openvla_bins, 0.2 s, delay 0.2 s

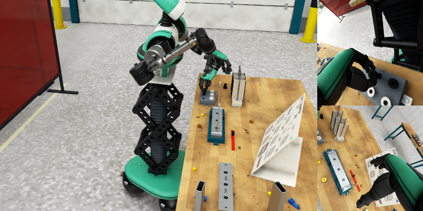R 272 -159 1586, -2 88 48, 90 -19 39, 96, tips 15 -12 123, 21 106 124, 4 106 125, -13 107 122, -28 104 102. L 296 -110 2125, -1 87 49, 76 -31 57, 18, tips 15 -29 125, 24 -61 126, 6 -62 125, -10 -42 56, -22 -42 51. Base. Camera 1012, 0 -87 -49

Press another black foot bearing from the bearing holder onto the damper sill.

128 128 128 128 128 128 255 128 128 128 128 128 128 128 128 128 128 128 128 128 128 128 128 127 127 128 128 128 9 128 128 128 128 128 128 128 128 128 128 128 128 128 128 128 128 128 128
